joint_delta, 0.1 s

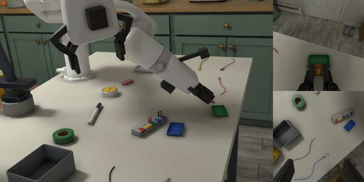R joints 43 -26 -27 136 -5 65 -111, 412 -227 1075, 1 13 -99, 75 65 9, 89. L joints 91 54 -61 126 -7 -3 76, 596 69 882, 73 19 -65, 25 -97 0, 14. Camera 697 -842 1276, -30 88 -38, 95 29 -7

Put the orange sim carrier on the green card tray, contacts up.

L480506510486499497497491
